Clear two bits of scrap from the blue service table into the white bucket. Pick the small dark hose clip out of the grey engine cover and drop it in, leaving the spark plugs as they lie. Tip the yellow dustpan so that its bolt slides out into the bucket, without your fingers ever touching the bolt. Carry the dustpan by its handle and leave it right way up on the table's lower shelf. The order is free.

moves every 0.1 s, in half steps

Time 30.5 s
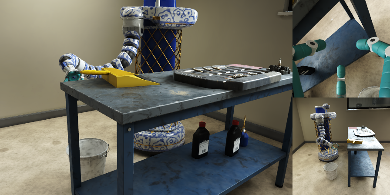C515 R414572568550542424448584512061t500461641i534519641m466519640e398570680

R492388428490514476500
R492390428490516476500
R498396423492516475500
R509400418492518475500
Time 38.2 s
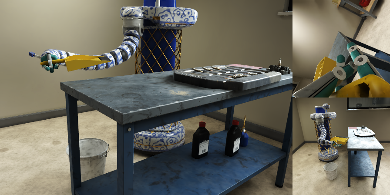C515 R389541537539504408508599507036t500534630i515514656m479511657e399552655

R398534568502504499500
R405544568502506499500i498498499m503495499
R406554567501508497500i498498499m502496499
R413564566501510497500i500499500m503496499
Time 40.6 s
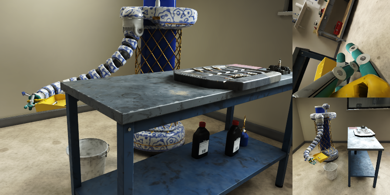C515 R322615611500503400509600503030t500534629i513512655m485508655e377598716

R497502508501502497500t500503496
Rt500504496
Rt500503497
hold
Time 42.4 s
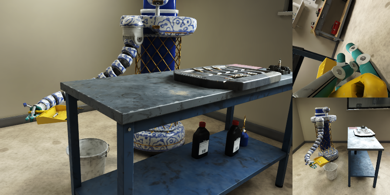C515 R322635611499503400509600503030t500534629i513512655m485508655e377617716

R501538502m500497500e499538498
R501540502e498540496
R500544500t500501499m500496500e497546497
R500544500t500501499e497546499
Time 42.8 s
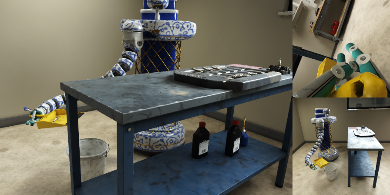C515 R322643612499503400509600503031t500534628i513512655m484509656e377625716

R501542502m498497500e497544499
R503540501t500501499m500496499e499542498
R502540499e499542498
R500540500m499496500e498540496
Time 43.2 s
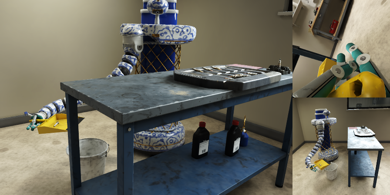C515 R322651611499503400509600503030t500534629i513512655m484509656e377633717

R500542500t500501499m501495499e498542496
R502544499m501495499e499546498
R501544502t500501499e498546501
R501540502e497542499
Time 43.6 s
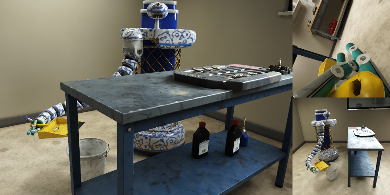C515 R321660612499503400509600503028t500533630i513512655m486508655e377641717

R501540502t500505495e497540499
R500536500t500501499e497538499
R500534500t500505496e497536499
R502530499t500501499m498496500e498534496
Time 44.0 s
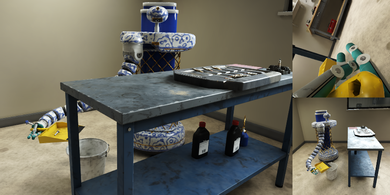C515 R322667611499503400509600503029t500533629i513512655m486508655e377649717

R501526502e500536500
R501516502t500502497e500528500
Rt500501499e500514500
hold
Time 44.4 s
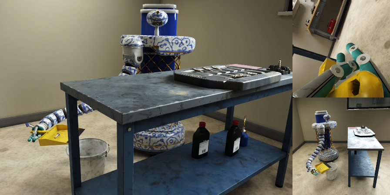C515 R322671612499503400509600503029t500533629i513512655m485508656e378654717

R500498500t500504496
Rt500501499
Rt500505495
Rt500500501
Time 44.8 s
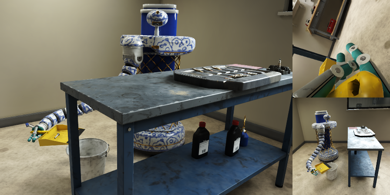C515 R322671611499503400509600503030t500534629i513512655m485508656e377654717

Rt500505496
Rt500502499
R503488501504498500500t500505494
R510472502506496508500t500505495
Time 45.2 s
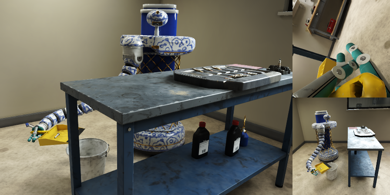C515 R322671611499504400509600504029t500533630i513512655m485508656e377654717

R519450503509494518500m499496499
R527430502513492527500
R531420502515490531500t500504496m499497499
R535418501512490534500m500497499
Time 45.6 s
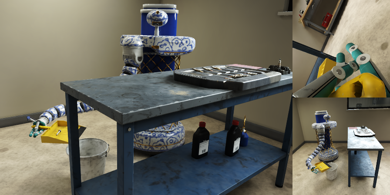C515 R326661612502511401493599511029t500534629i513512655m485507655e378650721

R536420503509494533500m499498500
R541422500505496533500t500504496
R542428502504498531500
R548430500501498530500
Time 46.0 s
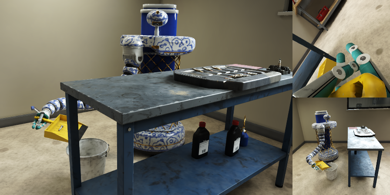C515 R332648612502516401472595515030t500535628i513512655m485507655e380646726

R545426499500498530500t500504496
R546428501499498529500
R543436500500498526500m500497500
R533448501500498522500
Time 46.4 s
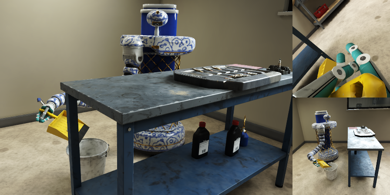C515 R340636612499517401454587515030t500535628i513512655m485508655e382642731

R523460499499500513500m501496500
R510478502500500506500m501497500
Rt500504496
Rm501497499
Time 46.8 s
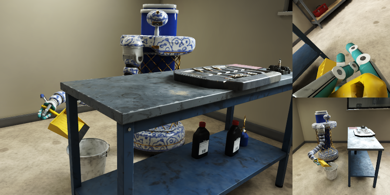C515 R343631612498517401447584515032t500535628i513512655m483509656e383640732

Rm500497500
Rm501497499
hold
hold
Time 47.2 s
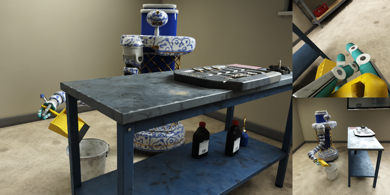C515 R343631612498516401447584515032t500535628i513512655m484509656e383640732

Rt500504496m503495499
Rm500496499
hold
Rm499497499
